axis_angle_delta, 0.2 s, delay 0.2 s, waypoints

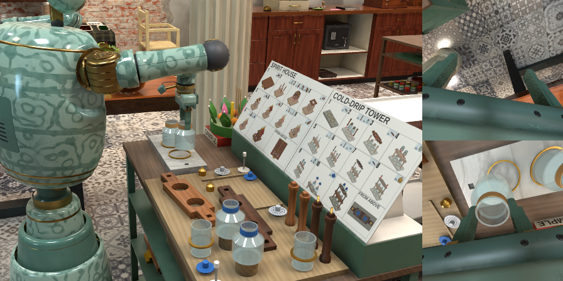R 462 -164 919, 0 0 -100, 47 88 0, 49. L 376 398 1031, 0 0 -100, -43 90 0, 110. Base. Camera -720 -1333 1520, 70 61 -37, 67 -74 2

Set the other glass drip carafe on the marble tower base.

right position: 0.6 3.3 -1.1; rotation: 0.38 -0.53 0.76 0.7; gripper: 4.5
left position: 0.0 -0.1 0.0; rotation: 0.00 -0.29 -0.96 0.2
base: 0.0 0.0 0.0
